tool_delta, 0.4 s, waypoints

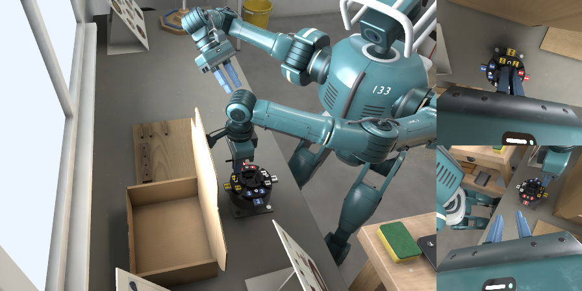R 52 601 832, 52 70 -48, -68 0 -74, 28. L 63 716 624, 0 100 -1, -24 1 97, 5. Base. Camera 878, 1 71 70, 100 -2 0

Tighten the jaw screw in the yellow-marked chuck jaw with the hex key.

R500500500 L500500489499500478495
